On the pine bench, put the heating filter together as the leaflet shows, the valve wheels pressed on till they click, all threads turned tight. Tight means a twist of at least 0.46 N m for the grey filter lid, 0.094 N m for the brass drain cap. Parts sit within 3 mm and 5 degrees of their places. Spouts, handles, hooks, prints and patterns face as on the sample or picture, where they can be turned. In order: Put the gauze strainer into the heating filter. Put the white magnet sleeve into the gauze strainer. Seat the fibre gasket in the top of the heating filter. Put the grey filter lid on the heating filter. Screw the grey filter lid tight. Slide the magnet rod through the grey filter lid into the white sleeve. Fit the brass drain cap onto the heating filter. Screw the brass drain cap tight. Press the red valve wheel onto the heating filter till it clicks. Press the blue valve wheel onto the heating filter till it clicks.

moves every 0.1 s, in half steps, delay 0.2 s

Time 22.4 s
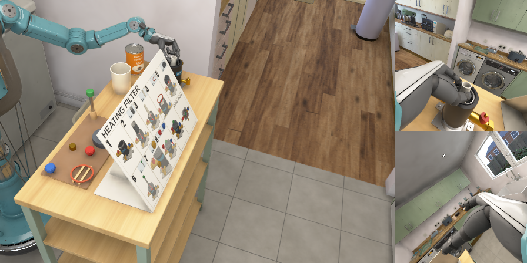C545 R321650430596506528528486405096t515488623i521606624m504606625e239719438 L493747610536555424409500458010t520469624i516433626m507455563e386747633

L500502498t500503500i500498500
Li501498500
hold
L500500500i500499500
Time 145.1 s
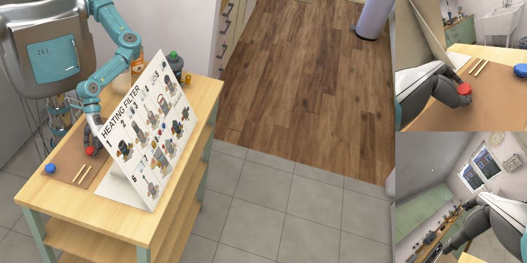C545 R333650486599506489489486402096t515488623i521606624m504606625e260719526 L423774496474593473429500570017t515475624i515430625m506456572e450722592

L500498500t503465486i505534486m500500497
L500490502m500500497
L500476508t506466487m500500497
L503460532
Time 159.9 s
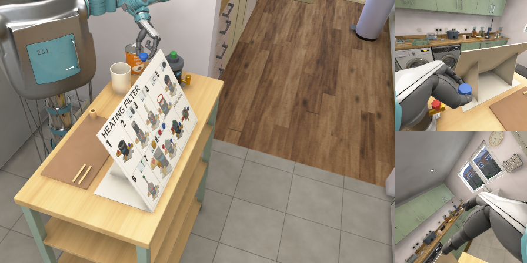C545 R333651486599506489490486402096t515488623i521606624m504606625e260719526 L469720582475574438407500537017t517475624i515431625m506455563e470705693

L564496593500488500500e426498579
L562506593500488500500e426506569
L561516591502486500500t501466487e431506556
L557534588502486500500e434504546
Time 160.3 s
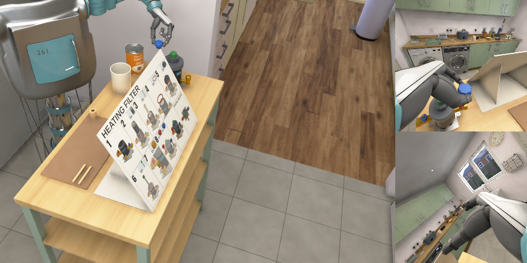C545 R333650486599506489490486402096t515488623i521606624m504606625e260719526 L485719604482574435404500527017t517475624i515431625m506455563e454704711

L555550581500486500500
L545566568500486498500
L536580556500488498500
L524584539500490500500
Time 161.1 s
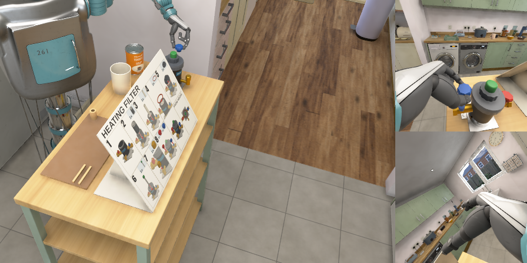C545 R333650486599506489489486402096t515488623i521606624m504606625e260719526 L500743627493574434401500511017t514475624i515431625m506455563e437707721

L500520500500496500500
L500510500
hold
hold
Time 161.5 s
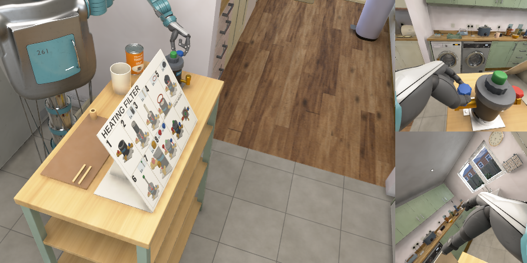C545 R333650486599506489489486402096t515488623i521606624m504606625e260719526 L501750627495574433400500508017t514475624i515431625m506455563e437708721

hold
L498500500
L496502499
L496506499
L496510499
L498512500
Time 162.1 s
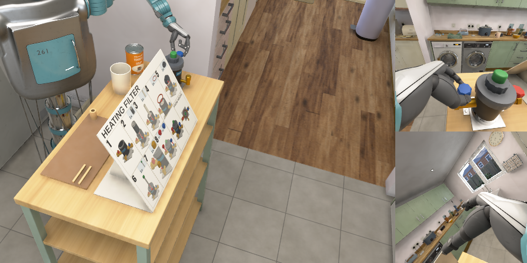C545 R333651486599506489489486402096t515488623i521606624m504606625e260719526 L500750627495574433400500508017t514475624i515431625m506455563e437708721

L500510500
L500510500
L500512500
L500512500
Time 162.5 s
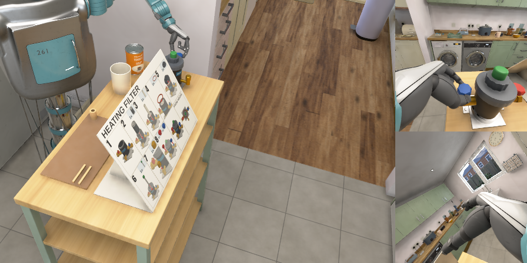C545 R333651486599506489489486402096t515488623i521606624m504606625e260719526 L500752627495574433400500508017t514475624i515431625m506455563e437709721

L500512500
L500514500
L500516500
L500520500501500502500
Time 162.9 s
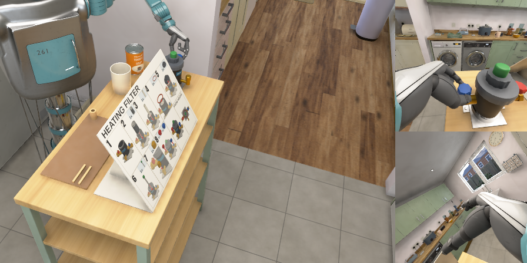C545 R333650486599506489489486402096t515488623i521606624m504606625e260719526 L500754627495574433400501508017t516475624i516431625m506455563e438710721

L500524500
L500528500
L500532500
L504502499500500500500
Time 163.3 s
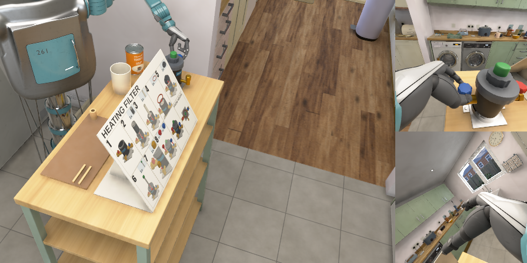C545 R332650486599505489489486402096t515488623i521606624m504606625e260719526 L500754627495573432400501508017t518475624i516431625m506455563e437710721

L502500499501500502500
hold
L500504498
hold
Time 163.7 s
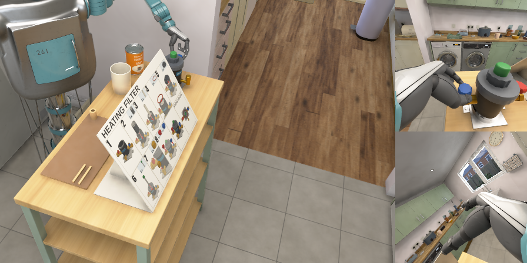C545 R333651486599506489489486402096t515488623i521606624m504606625e260719526 L500754627495573432400501508017t517475624i516431625m506455563e437709721

hold
L500504498501500502500
L500500500
L500496500t503465486
hold
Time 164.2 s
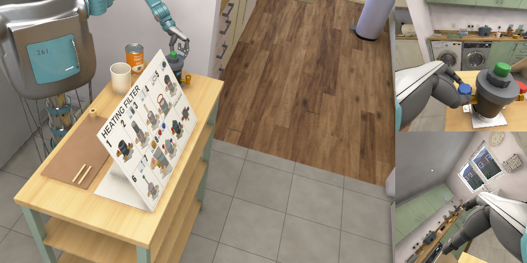C545 R333650486599506489489486402096t515488623i521606624m504606625e260719526 L500754627495574432400500508017t516475624i515431625m506455563e437709721

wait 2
Lt502481495i502518495
L500496500t501500500i500501500
Lt500501500i500499500
L500496500t501501500i501499500
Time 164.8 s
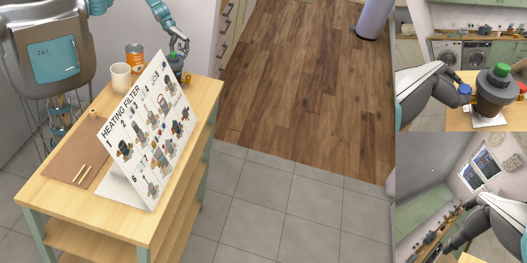C545 R333650486599506489489486402096t515488623i521606624m504606625e260719526 L500754627494574433400500508019t515476624i515430625m506455563e437709721

L500490500t501501500i501498500
L501480504t501500500i501500500
L502462517t500507500i500494500m500501502
L501444531t499511500i499488500m500501506
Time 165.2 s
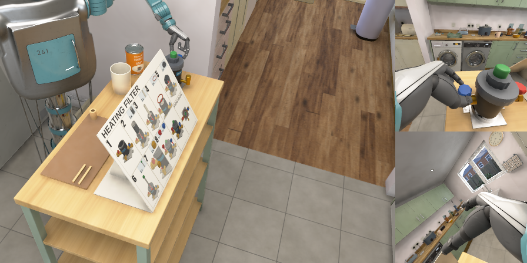C545 R333650486599506489489486402096t515488623i521606624m504606625e260719526 L500752627494574433400500508022t516479625i516428625m506455563e437708722

L496424542t499512500i499488500m500502507e457472515
L491414547i500493500m500501507e451482515
L486420542t500503500m500500505e454490514
L484436533m500499504e463494510
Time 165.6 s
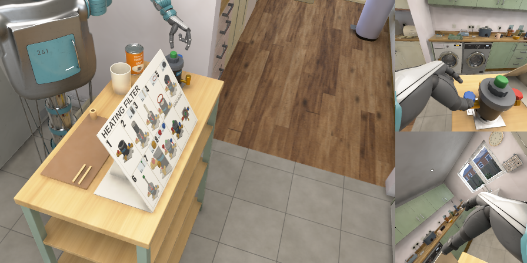C545 R333650486599506489489486402096t515488623i521606624m504606625e260719526 L500736636495574433400500508038t515490625i515416625m506457570e429702724

L487456521e476496505
L493476513e487502503
L497492505
L500498502
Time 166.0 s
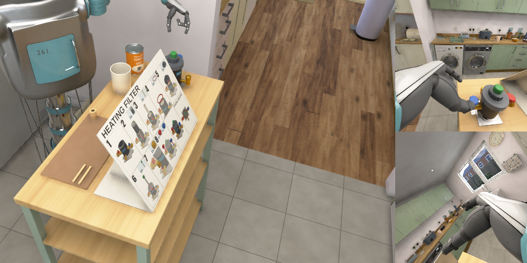C545 R333651486599506489489486402096t515488623i521606624m504606625e260719526 L497727641494574433400500508040t515491625i515416625m506456574e423701726

hold
hold
hold
hold
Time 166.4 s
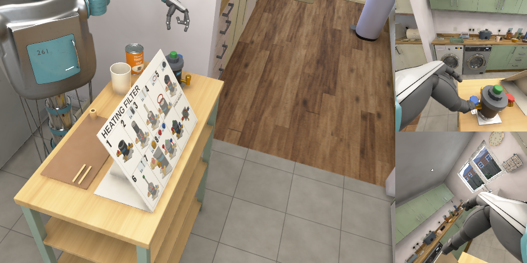C545 R333650486599506489489486402096t515488623i521606624m504606625e260719526 L497726641494574433400500508040t515491625i515416625m506456574e423701726

hold
hold
hold
hold
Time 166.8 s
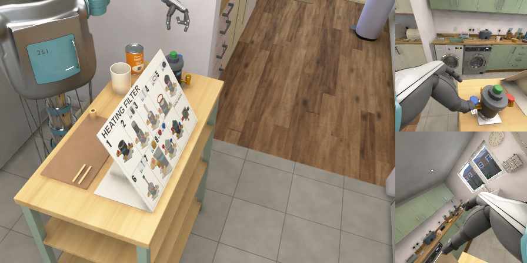C545 R333650486599506489489486402096t515488623i521606624m504606625e260719526 L497726641494574433400500508040t515491625i515416625m506456574e423701726

hold
hold
hold
hold
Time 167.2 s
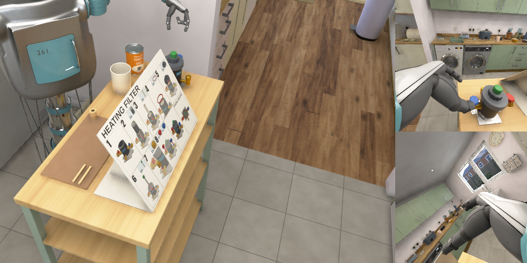C545 R333650486599506489489486402096t515488623i521606624m504606625e260719526 L497726641494574433400500508040t515491625i515416625m506456574e423701726

done
